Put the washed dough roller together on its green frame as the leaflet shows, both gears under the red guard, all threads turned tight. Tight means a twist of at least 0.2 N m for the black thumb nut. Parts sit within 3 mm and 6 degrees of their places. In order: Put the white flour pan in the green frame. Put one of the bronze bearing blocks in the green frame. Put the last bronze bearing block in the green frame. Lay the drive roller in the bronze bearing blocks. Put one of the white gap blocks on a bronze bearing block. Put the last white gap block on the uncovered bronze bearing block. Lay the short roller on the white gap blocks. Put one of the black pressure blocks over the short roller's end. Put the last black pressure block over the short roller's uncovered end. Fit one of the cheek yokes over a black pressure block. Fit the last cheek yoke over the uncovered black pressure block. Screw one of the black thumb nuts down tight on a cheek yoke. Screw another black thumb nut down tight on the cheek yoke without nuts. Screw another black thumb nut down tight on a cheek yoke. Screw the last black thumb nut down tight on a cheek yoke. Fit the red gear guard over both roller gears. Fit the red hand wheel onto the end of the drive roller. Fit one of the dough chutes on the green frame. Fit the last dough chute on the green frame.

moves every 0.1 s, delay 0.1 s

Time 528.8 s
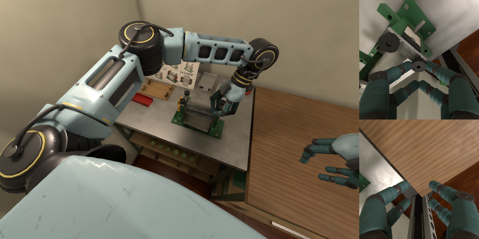C556 R596587270500600500552500414032t519476631i519524631m481524631r481475631e622551201 L538596324470595490529499404019t519516631i519482631m481494627r481506627e477538326 E529556

L500499508501581501500t499491497i500516494r500497499
L502499507501581500500t499492497m500502499
L504499506501581500500t500493498i500515495m500501500r500498499e483491505
L505499505501581500500i500514496m500500499r500500499e477491507
L506499504501577500500t500494498i500513496m500499500
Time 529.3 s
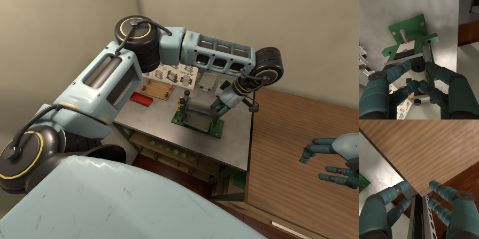C556 R596587270500600500552500414032t519476631i519524631m481524631r481475631e622551201 L539596328478595522428499431019t518516631i519481631m481493628r481506628e475536326 E529556

L506499502501570500500i500512496r500501500
L505500500500553500500m500499501
L502499500500533500500t500492498i500514495m500502500r500499500
Lt500491497i500516494m500504499r500497499
Lr500496499
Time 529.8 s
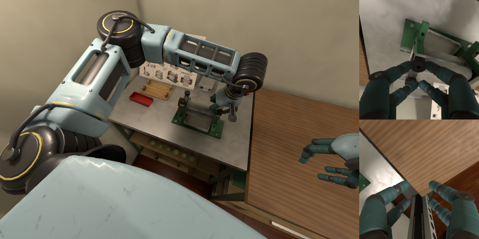C556 R596588270500600500552500414032t519476631i519524631m481524631r481475631e622551201 L542597329503595532401500510019t519517631i519481631m481492628r481507628e466535329 E529556

Li500515495m500502499r500498499
Lt500493498i500513496m500499500r500499500
Lt500494498i500511496r500501500
Lt500497499i500505498
L499500499500499500500t500501500i500500499m500501500r500500499
L499500499500498500500t500502500i500498500m500499500r500502500
L498500499500496500500t500504500i500496500m500496500r500504500
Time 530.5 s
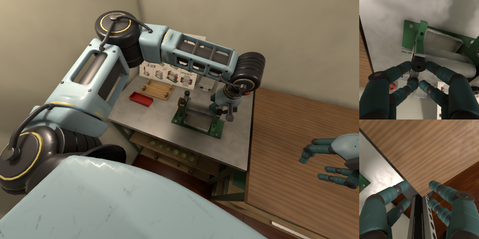C556 R596588270500600500552500414032t519476631i519524631m481524631r481475631e622551201 L542597330504595532401500515021t519518631i519481631m481492628r481507628e466535329 E529556

L498499500500490500500t500506500i500494500m500490501r500510502
L497498500500483500500i500496500m500489502r500512503
L495497499500468500500t500502500i500499500m500490503r500511503
L493497498500449500500m500493502
L491497497500434500500r500504501
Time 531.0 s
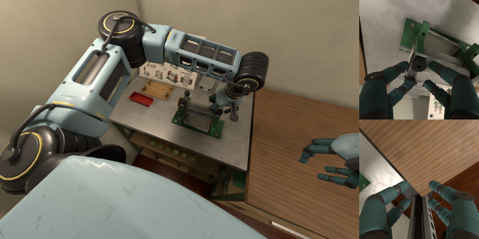C556 R596588270500600500552500414032t519476631i519524631m481524631r481475631e622551201 L542596330499595532400500497032t519524631i519476631m481482630r481518630e468535329 E529556

L491498495501426500500i500501500r500503501
L492498494501422500500
L493499493501421500500m500499500r500501500e519505493
L495499492500421500500
L496499491500421500500
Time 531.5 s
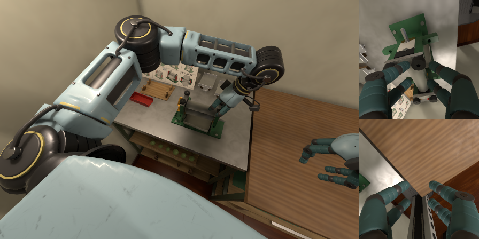C556 R596588270500600500552500414032t519476631i519524631m481524631r481475631e622551201 L538596328473595517446500416031t519524631i519477631m481478631r481523631e477536326 E529556

L498499491500421500500
L500499491500421501500
L502500491500421501500
L504500493500421501500e482503508
L505500494500420500500e475501510
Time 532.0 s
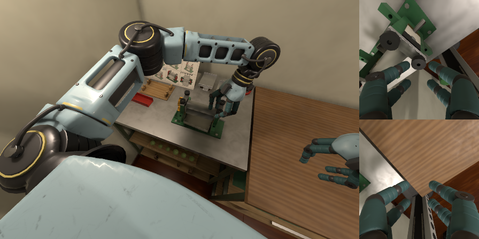C556 R596587270500600500552500414032t519476631i519524631m481524631r481475631e622551201 L538595323472595484549500413030t519524631i519477631m481477631r481523631e477539326 E529556

L506499496500420500500e469498510
L506499497500420500500e465495509
L507499499499421500500e464492507
L507499501499421500500
L507498502499421499500
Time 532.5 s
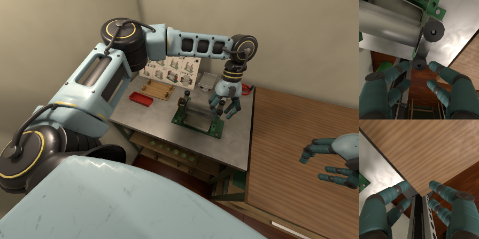C556 R596587270500600500552500414032t519476631i519524631m481524631r481475631e622551201 L542596321501595469600500504030t519524631i519477631m481477631r481523631e465537330 E529556

L505498504499420499500
L504499505499420499500
L503499506499420499500
L502499507499421499500e496465488
L500499507500421499500
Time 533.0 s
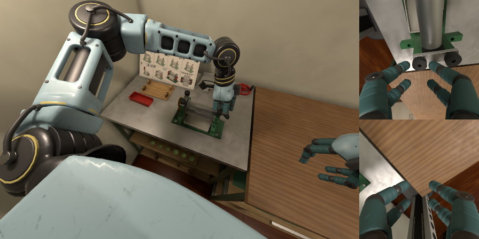C556 R596587270500600500552500414032t519476631i519524631m481524631r481475631e622551201 L545596323527595484552500585030t519524631i519477631m481477631r481523631e454530330 E529556

L498500507500421499500
L496501507500420500500
L494502507500420499500
L494502506500435499500
L496501504501459499500
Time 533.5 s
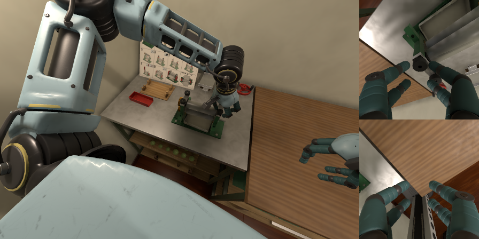C556 R596587270500600500552500414032t519476631i519524631m481524631r481475631e622551201 L545596328525595519440500580030t519524631i519477631m481477631r481523631e460515323 E529556

hold
hold
L498499500500498500500
L498499499
Lt500498500i500501500r500499500
